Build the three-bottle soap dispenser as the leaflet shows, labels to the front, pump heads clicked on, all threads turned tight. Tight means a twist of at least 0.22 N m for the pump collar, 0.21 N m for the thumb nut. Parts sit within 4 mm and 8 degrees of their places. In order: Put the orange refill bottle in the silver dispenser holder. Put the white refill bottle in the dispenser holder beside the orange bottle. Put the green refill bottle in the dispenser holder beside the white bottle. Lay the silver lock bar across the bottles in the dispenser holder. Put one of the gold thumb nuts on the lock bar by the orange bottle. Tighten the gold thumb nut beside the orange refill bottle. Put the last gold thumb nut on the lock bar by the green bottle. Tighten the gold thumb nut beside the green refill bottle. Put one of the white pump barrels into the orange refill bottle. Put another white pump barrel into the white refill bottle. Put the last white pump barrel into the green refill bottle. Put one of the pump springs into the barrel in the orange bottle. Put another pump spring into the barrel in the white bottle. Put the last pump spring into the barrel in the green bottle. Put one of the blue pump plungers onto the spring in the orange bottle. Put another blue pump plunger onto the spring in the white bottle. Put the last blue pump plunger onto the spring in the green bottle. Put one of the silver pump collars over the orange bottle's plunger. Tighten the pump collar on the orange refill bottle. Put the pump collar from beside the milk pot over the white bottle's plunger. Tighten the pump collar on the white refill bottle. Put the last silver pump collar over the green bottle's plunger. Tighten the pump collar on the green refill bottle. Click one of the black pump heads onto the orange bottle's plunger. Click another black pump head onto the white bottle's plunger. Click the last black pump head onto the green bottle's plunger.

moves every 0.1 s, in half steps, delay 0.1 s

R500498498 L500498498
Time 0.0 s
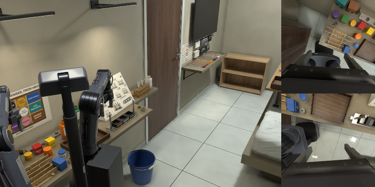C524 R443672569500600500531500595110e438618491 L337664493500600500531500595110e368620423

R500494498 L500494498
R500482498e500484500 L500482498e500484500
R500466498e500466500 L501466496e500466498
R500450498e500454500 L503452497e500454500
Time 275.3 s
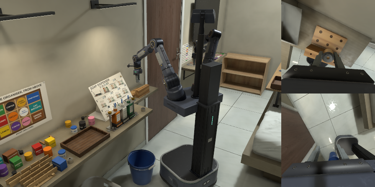C524 R644698862499600500559500419055e665604794 L486712792500600500524500597037e530610745

L466472372500424500500
L466472376500426502500
L465472372498424500500
L466474374498426500500
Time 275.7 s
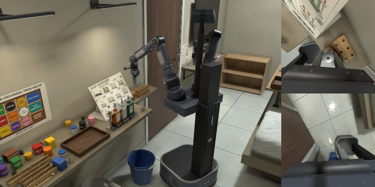C524 R644698862499600500559500419055e665604795 L479706766500600501470499595037e531602731

L466474374498426500500e508482453
L466474374498424500500
L466472374498424500500
L465472372500424502500
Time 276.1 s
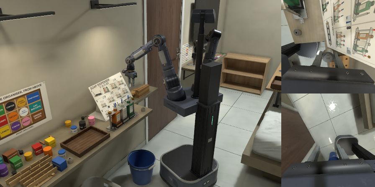C524 R644698862499600500559500419055e665604795 L473701741501600500425500567037e533598720

L466472372500424502500
L466474374498426500500
L464472373498424500500
L466474376498426500500
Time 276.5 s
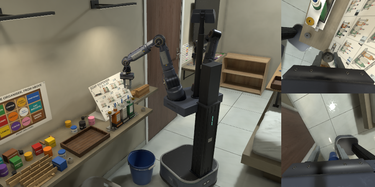C524 R644698862499600500559500419055e665604795 L466696715501600500402500519037e533596711

L468474374500426500500
L466474372498424500500
L465472370498424502500
L466474376498426502500
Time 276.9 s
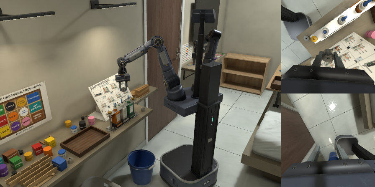C524 R644698862499600500559500419055e665604795 L459690689501600500406501465037e527598710

L468474376500426502500
L468474374500424500500
L468474374500426500500
L468478376500428500500
